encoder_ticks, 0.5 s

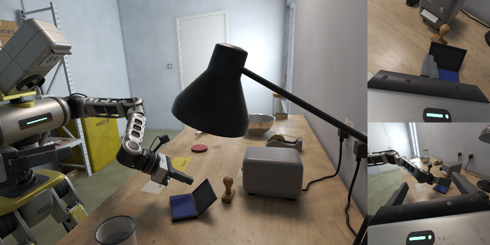R joints 26 26 19 118 -81 84 -39, 430 -197 264, 42 90 -7, 90 -40 17, 110. L joints 88 8 -105 75 -144 86 106, 624 77 61, 73 39 -56, 47 -88 0, 0. Torso joints 398. Camera 851 -515 428, -35 90 -26, 94 34 -8
2338,2348,2266,3394,1122,2999,1606,110,3049,2139,849,2906,415,3024,3253,0,398

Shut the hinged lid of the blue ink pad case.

2338,2348,2266,3394,1122,2999,1606,110,3042,2125,815,2924,352,3054,3305,0,398
